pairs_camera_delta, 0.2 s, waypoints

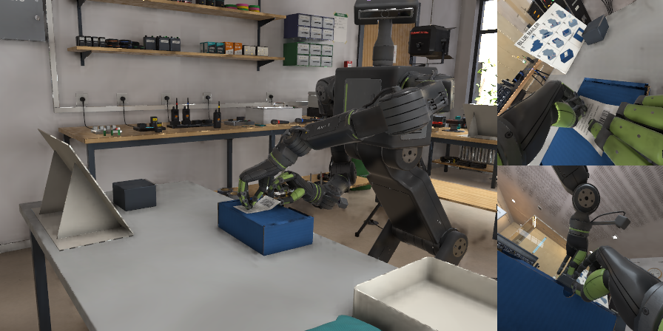R 71 85 1193, -81 40 -42, -26 -90 -35, 10, tips 16 29 123, 15 67 125, 7 43 69, -10 41 61, -21 39 55. L 8 107 1167, -11 97 22, 98 14 -12, 0, tips 15 -48 122, 22 -52 125, 6 -48 124, -12 -51 121, -28 -53 109. Base. Camera 1202, 1 -98 -20

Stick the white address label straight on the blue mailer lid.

R: position x=+14 y=+0 z=+10 rotation rx=+0.4 ry=+0.0 rz=-0.2 grip=+12 thumb thumb_x=-2 thumb_y=-12 thumb_z=+0 index index_x=+0 index_y=+1 index_z=+0 middle middle_x=-1 middle_y=+0 middle_z=+4 ring ring_x=+0 ring_y=+0 ring_z=+3 little little_x=+0 little_y=+0 little_z=+4 | L: position x=+2 y=+14 z=+1 rotation rx=+0.2 ry=-0.1 rz=-1.0 thumb thumb_x=-1 thumb_y=+2 thumb_z=-1 index index_x=+0 index_y=+0 index_z=+0 middle middle_x=-4 middle_y=-2 middle_z=+2 ring ring_x=+0 ring_y=+0 ring_z=+0 little little_x=+0 little_y=+0 little_z=+0 | base forward=+0 left=+0 turn_left=+0.0
